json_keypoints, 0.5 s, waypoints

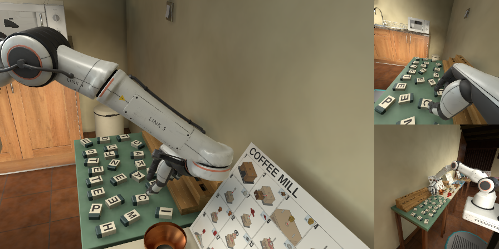R 606 -100 71, -40 25 -88, 26 95 15, 21, tips 22 37 177, 22 96 178, 9 62 106, -14 57 94, -31 55 85. Base. Camera 424 -747 620, 36 81 -46, 93 -36 8
{"arm": {"points": [653.5, -129.3, 176.9, 600.4, -119.2, 67.8, 611.1, -80.5, 73.8], "thumb": [21.6, 36.8, 176.7], "index": [21.8, 95.6, 178.4], "middle": [8.9, 61.7, 105.5], "ring": [-14.5, 57.2, 93.7], "little": [-30.6, 55.3, 85.0]}, "base": [0.0, 0.0, 0.000]}

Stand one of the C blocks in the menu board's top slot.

{"arm": {"points": [663.9, -106.9, 171.9, 606.0, -119.7, 65.7, 608.9, -79.3, 67.0], "thumb": [21.6, 37.6, 176.6], "index": [21.1, 95.8, 178.5], "middle": [8.5, 61.5, 105.8], "ring": [-14.6, 57.3, 93.6], "little": [-30.2, 55.6, 84.7]}, "base": [0.0, -0.3, 0.001]}
